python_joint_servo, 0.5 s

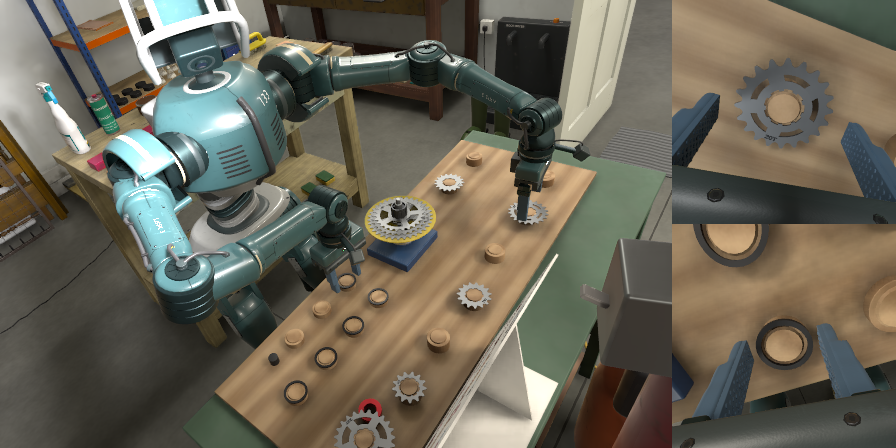R joints 85 24 -100 114 -99 80 -81, 357 -40 35, 0 1 -100, -14 -99 -1, 52. L joints 91 38 -101 56 -83 81 -157, 598 335 69, 1 0 -100, 11 -99 0, 98. Torso joints 443. Base. Camera 868 -501 774, -56 51 -65, 76 62 -17
right.servo_j([1.492, 0.426, -1.738, 1.987, -1.722, 1.405, -1.421])
right.gripper.move(0.052)
left.servo_j([1.588, 0.659, -1.770, 0.969, -1.454, 1.418, -2.733])
left.gripper.move(0.098)
torso.move(0.443)
base.move(0.000, 0.000, 0.000)

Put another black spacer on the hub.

right.servo_j([1.505, 0.425, -1.725, 1.990, -1.704, 1.417, -1.420])
right.gripper.move(0.035)
